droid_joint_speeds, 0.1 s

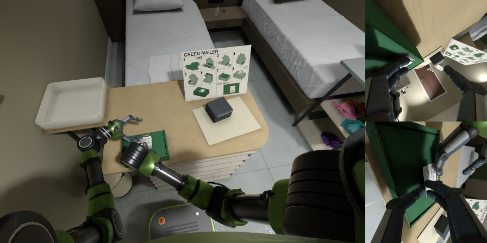R joints -54 6 102 -5 -105 51, 438 117 112, 72 1 -69, 69 1 72, 0, tips 0 -8 144, 12 5 147, -12 6 146. L joints 17 2 87 88 -66 129, 551 135 118, 18 -83 -53, 80 -19 57, 70, tips 0 45 145, 12 -40 146, -12 -44 147. Torso joints 693. Base. Head -10 58. Camera 99 -11 864, 52 -9 -85, -17 -98 0

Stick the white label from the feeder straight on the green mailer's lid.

[0.00, 0.00, 0.00, 0.00, 0.00, 0.00, 1.00, 0.000, -0.030, 0.010, 0.000, 0.040, 0.020, 0.000, 0.040, 0.020, 0.00, 0.00, 0.00, 0.00, 0.00, 0.00, 0.42, 0.000, 0.000, 0.000, 0.000, 0.000, 0.000, 0.000, 0.000, 0.000, 0.000, 0.000, 0.000, 0.00, 0.00, 0.00]
